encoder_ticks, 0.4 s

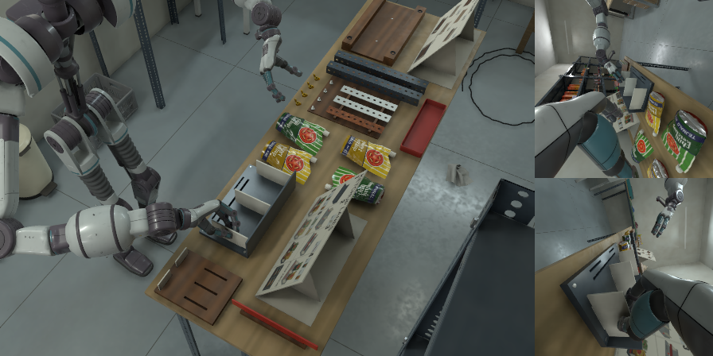R joints 39 49 -47 106 70 -33 -71, 677 -142 61, 69 11 -72, -3 99 12, 0, tips 21 48 152, 31 66 154, 5 68 155. L joints 23 88 -32 117 119 -22 -108, 592 397 205, 76 -1 -65, 0 100 -1, 119, tips 21 14 152, 30 -130 154, 6 -130 154. Torso joints 562. Base. Camera 1216 -812 1499, -30 51 -81, 87 50 -1
2487,2609,1509,3256,2849,1677,1239,0,21,48,152,31,66,154,5,68,155,2309,3048,1686,3377,3406,1796,819,119,21,14,152,30,-130,154,6,-130,154,562,0,0,2048

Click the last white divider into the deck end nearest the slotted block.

2486,2609,1509,3256,2850,1678,1239,0,22,67,145,29,54,149,6,61,151,2309,3047,1686,3376,3405,1795,820,119,21,13,152,30,-130,154,6,-130,154,562,0,0,2048
